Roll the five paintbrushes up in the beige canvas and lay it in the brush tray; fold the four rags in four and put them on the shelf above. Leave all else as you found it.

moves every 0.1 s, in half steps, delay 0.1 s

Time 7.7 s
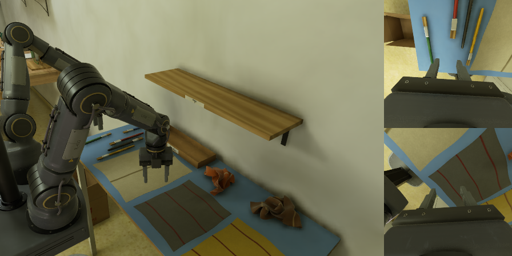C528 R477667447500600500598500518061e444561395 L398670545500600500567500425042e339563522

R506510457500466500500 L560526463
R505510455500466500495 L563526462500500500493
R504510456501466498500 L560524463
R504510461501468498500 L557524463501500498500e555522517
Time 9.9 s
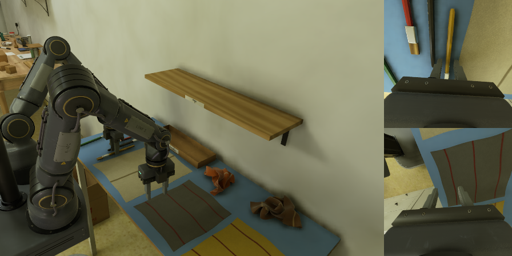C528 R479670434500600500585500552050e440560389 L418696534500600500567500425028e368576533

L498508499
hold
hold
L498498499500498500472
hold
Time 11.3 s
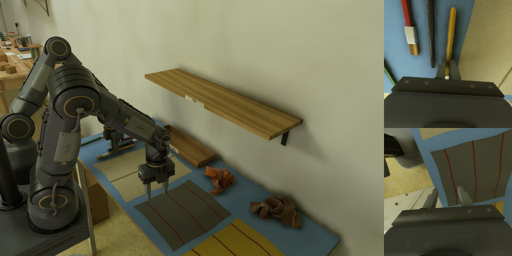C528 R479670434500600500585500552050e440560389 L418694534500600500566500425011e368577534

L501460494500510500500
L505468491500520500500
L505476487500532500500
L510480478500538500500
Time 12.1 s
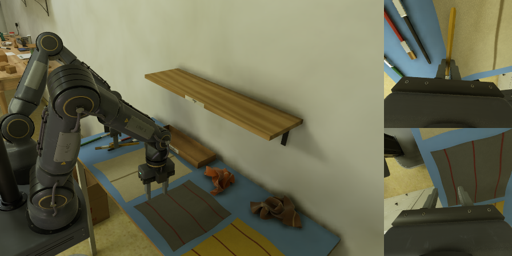C528 R479670434500600500585500552050e440560389 L422683526500600500529500404011e363572531

L520488456500538500500
L518492460498540499500
L517496461498540499500
L519498462500538500500
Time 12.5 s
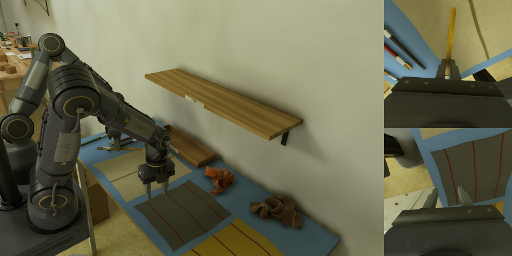C528 R479670434500600500585500552050e440560389 L426681518500600500504500400011e366573531

L519500462500534500500
L519504462500534500500
L520506461501536498500
L520508461501536498500
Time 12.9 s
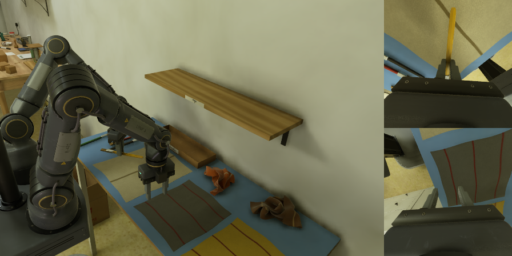C528 R479670434500600500585500552050e440560389 L431682509500600500474500403011e371575530

L520508461500534500500
L519512462500536500500
L519512467498536499500
L517512470498534499500
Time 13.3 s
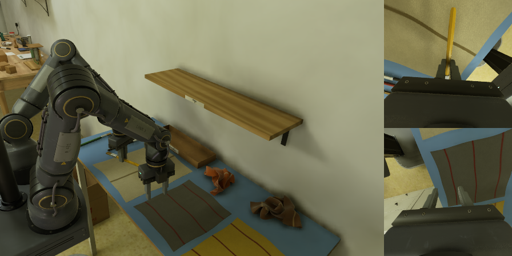C528 R479670434500600500585500552050e440560389 L435684501500600500450500414011e378578529

L513514473501534498500
L509516480501536498500
L506516485500534500500
L502516492500520500500
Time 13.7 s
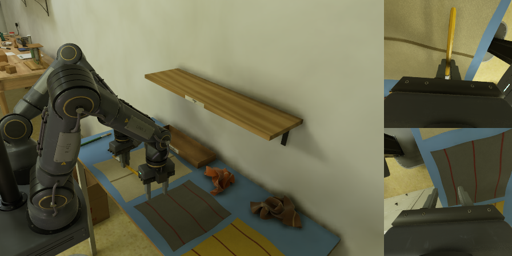C528 R479670434500600500585500552050e440560389 L438688496500600500429500430011e384582529

L500520496
L499522497e514518508
L499526497e515520506
L500528500
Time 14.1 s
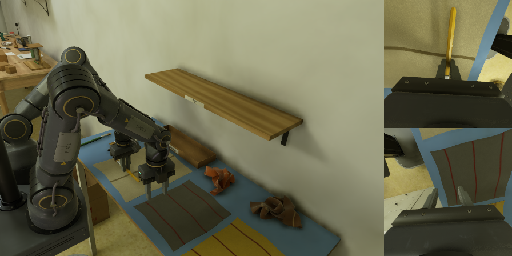C528 R479670434500600500585500552050e440560389 L439692495500600500425500434011e387585530

L498526499
L498516499
hold
hold
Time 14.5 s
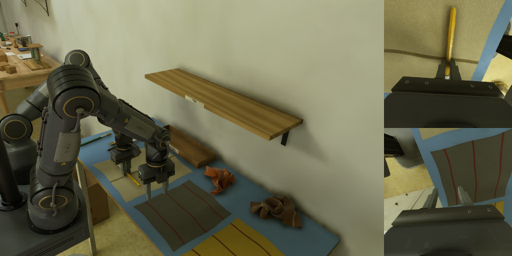C528 R479670434500600500585500552050e440560389 L439697495500600500425500434011e390588530

hold
L497498501500500500510
L499498502500500500507
hold
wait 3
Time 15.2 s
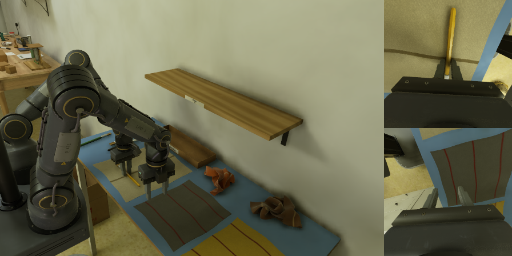C528 R479670434500600500585500552050e440560389 L439697495500600500425500434016e390588530

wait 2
L497482498
L496464500
L496460503
L496466503500498500500
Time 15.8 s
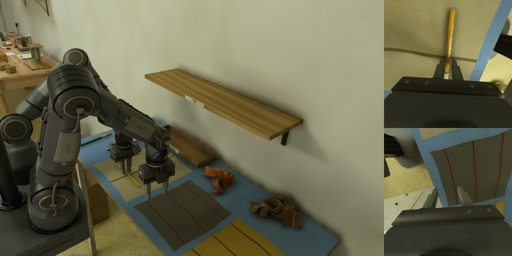C528 R479670434500600500585500552050e440560389 L439693495500600500425500434018e388586530

L496472507500486500500
L494476515500472500503
L493480526500466500500
L490482534500464500505
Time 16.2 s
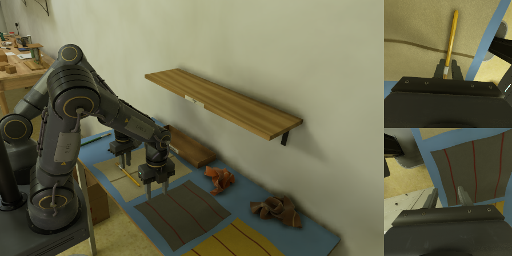C528 R479670434500600500585500552050e440560389 L438687497500600500432500426018e384582529

L489484544500464500500
L489484551500464500507
L489486556500464500500
L489486556500464500500
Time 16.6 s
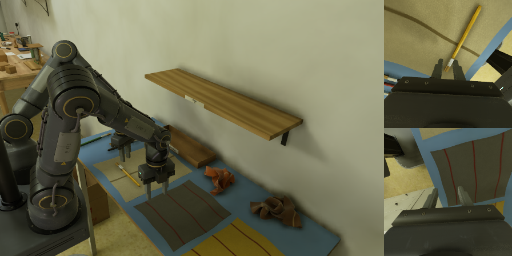C528 R479670434500600500585500552050e440560389 L437684506500600500454500411025e378579530

L487488559500464500500
L487492559500464500504
L488494558500464500500e478500515
L488496555500464500500
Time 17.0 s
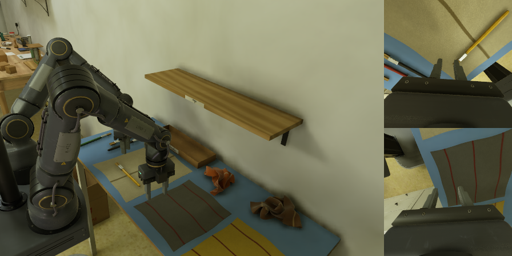C528 R479670434500600500585500552050e440560389 L435682518500600500479500402029e372578532

L489498551500466500500
L490500547500466500500
L489502544500464500500
L491504545501464498500
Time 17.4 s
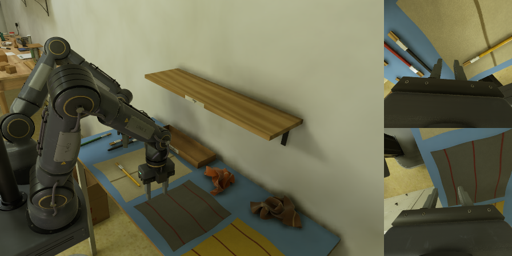C528 R479670434500600500585500552050e440560389 L433681528500600500502500400029e369578534

L490508547501464498500
L488510546500466500500
L490512547500466500500
L491512545500464500500
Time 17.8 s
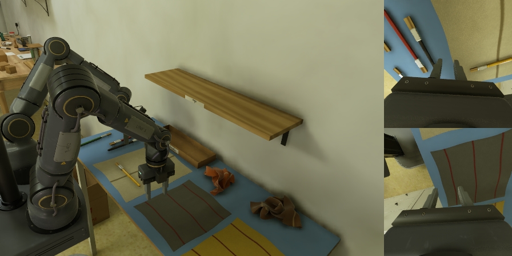C528 R479670434500600500585500552050e440560389 L430683539500600500531500405029e367578536

L490516547502464501500
L490518547502464501500
L490520547500464500500
L488520542500468500500
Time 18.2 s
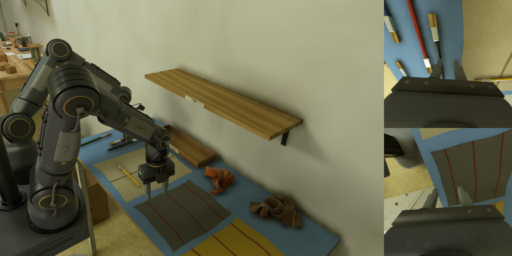C528 R479670434500600500585500552050e440560389 L429686548500600500552500415029e368580538

L492512527500480500500
L495502509500492500500
hold
hold
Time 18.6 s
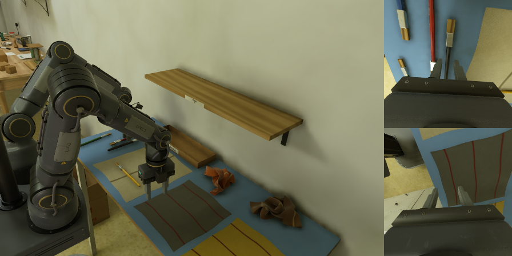C528 R479670434500600500585500552050e440560389 L427689555500600500567500426029e368582539

hold
hold
L501500498
hold
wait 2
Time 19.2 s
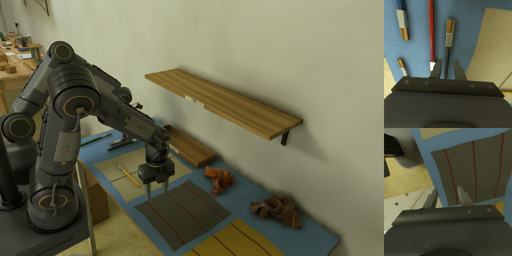C528 R479670434500600500585500552050e440560389 L428689555500600500567500426029e368582539

L498514499
L498530499
L498534499
L498526499
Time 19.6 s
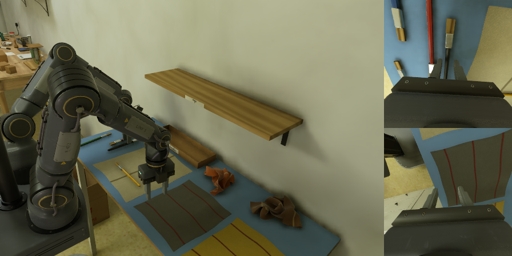C528 R479670434500600500585500552050e440560389 L428694555500600500567500426029e370584540

L498518499e504514509
L498510499
L498506499
hold
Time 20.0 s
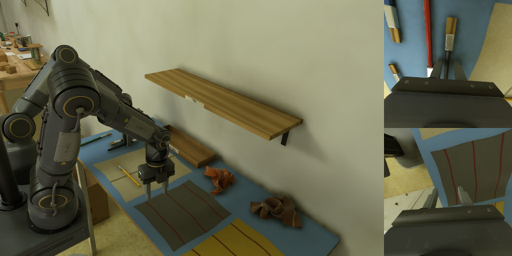C528 R479670434500600500585500552050e440560389 L428697555500600500568500426029e371587542

hold
L498498499501500498471
hold
L498498499500500500500
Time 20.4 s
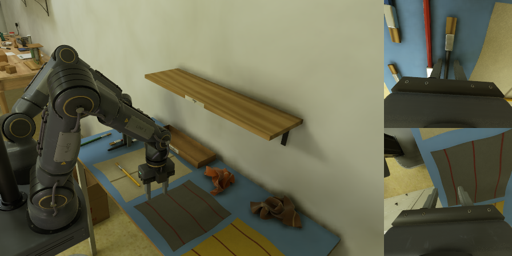C528 R479670434500600500585500552050e440560389 L428698555500600500567500426029e371587542

hold
hold
hold
hold
hold
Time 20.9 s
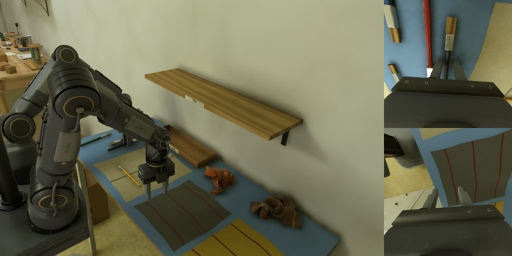C528 R479670434500600500585500552050e440560389 L428698555500600500567500426029e371587542

hold
hold
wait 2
L499476497500504500500
L497456496500506500500
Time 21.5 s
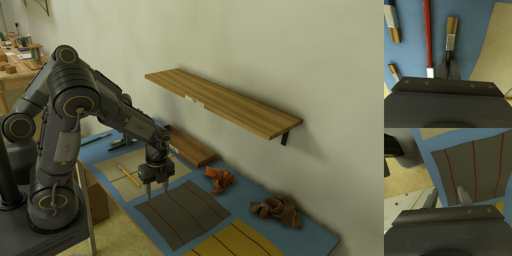C528 R479670434500600500585500552050e440560389 L428698555500600500567500426011e371587542

L497452494500506500500
L498460492500508500500
L501468487500520500500
L504476477500530500500
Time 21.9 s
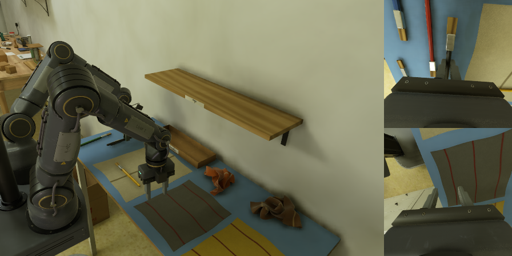C528 R479670434500600500585500552050e440560389 L428689554500600500564500423011e367582539

L509478464500536500500
L513480452500538500500
L516482443500538500500
L517486436500538500500
